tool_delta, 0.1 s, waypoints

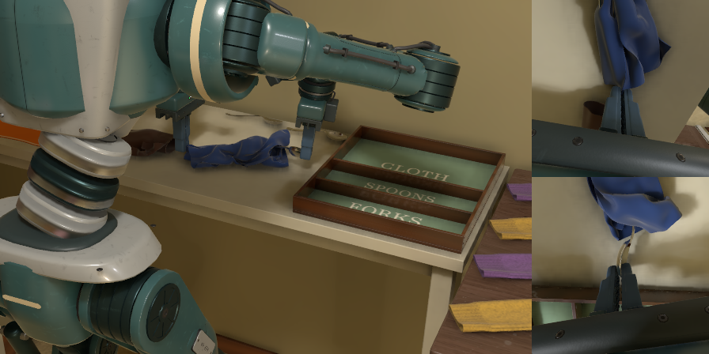R 85 675 1393, -10 99 4, 19 -2 98, 5. L -161 691 1453, -1 100 -1, -43 -1 -90, 2. Base. Camera 719, 0 46 89, 100 -1 0

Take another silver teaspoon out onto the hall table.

R498500496500498500495 L500500500500500499498 B500500500
